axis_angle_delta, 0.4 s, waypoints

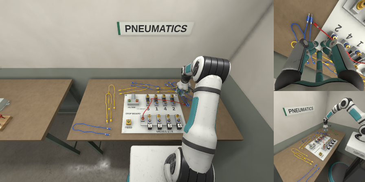R 646 -207 152, -1 -13 -99, 38 92 -12, 21, tips 0 -18 147, 17 -6 146, 11 15 146, -11 15 146, -18 -6 146. Base. Camera 21 186 933, 64 0 -77, 0 -100 0

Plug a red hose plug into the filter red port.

position: 2.2 -3.8 -5.7; rotation: 0.06 0.15 0.99 12.8; gripper: 3.3; thumb: 0.0 -0.6 0.0; index: 0.6 -0.2 0.0; middle: 0.3 0.5 0.0; ring: -0.4 0.5 0.0; little: -0.6 -0.2 0.0
base: 0.0 0.0 0.0
